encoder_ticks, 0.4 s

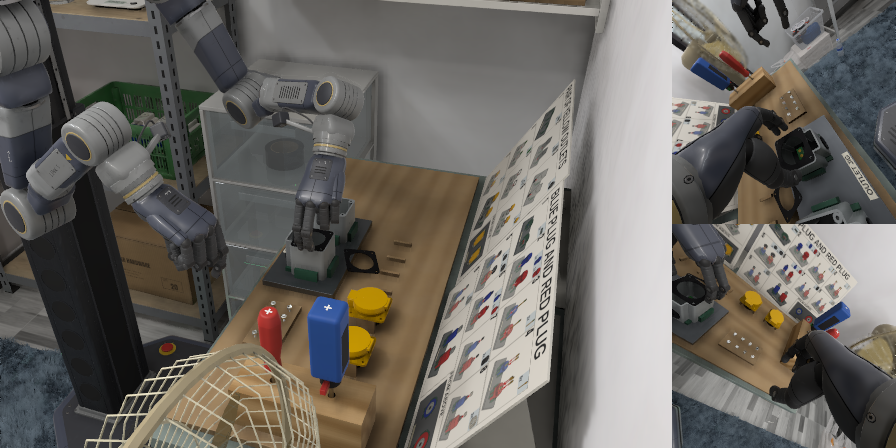R joints 12 -5 6 132 11 -91 -14, 369 -254 174, 0 0 -100, 100 -1 0, 26, tips 15 18 124, 15 75 125, 6 43 74, -10 41 66, -21 39 60. L joints 5 34 -35 76 50 -84 -57, 466 -26 108, 0 0 -100, -2 100 0, 67, tips 15 -6 124, 24 -88 125, 6 -88 125, -10 -40 66, -21 -39 59. Torso joints 657. Base. Camera 806 -897 743, -27 79 -55, 95 31 -1
2184,1992,2119,3546,2172,1013,1892,26,15,18,124,15,75,125,6,43,74,-10,41,66,-21,39,60,2109,2432,1648,2917,2622,1092,1403,67,15,-6,124,24,-88,125,6,-88,125,-10,-40,66,-21,-39,59,657,0,0,2048

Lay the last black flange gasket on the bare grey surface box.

2183,1993,2119,3546,2171,1013,1892,26,15,18,124,15,75,125,6,43,74,-10,41,66,-21,39,60,2102,2495,1676,2907,2629,1045,1493,71,15,-4,124,24,-90,125,6,-90,125,-10,-40,65,-21,-39,59,657,0,0,2048
